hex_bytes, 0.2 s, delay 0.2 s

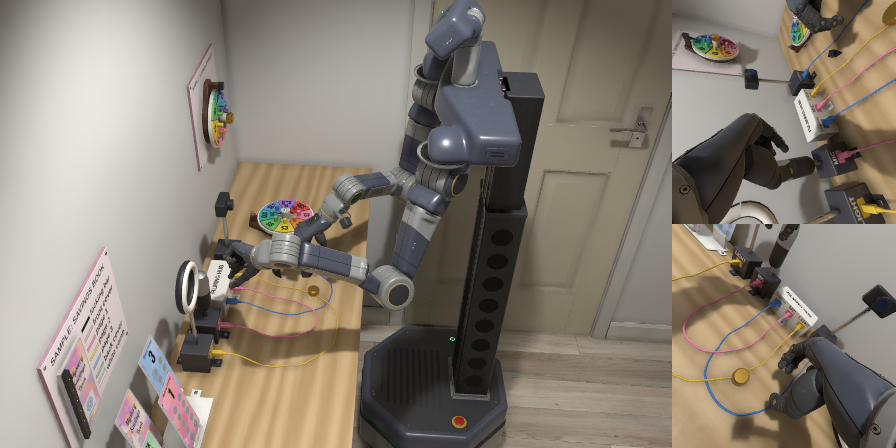R -67 1265 1457, 0 100 -6, -98 -1 -20, 39, tips 15 20 124, 23 74 125, 6 73 125, -10 40 66, -21 39 59. L -249 1156 1252, -63 77 -12, 19 0 -98, 8, tips 15 -30 124, 15 -63 126, 7 -44 74, -10 -40 66, -22 -40 59. Base. Camera 2148, 0 62 79, 100 -1 0

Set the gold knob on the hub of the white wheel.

85581C8AC8057A567C981800800800800800800800800800800800800800800800800800800800800800EAA800800800800800800800800800800800800800800800800800800
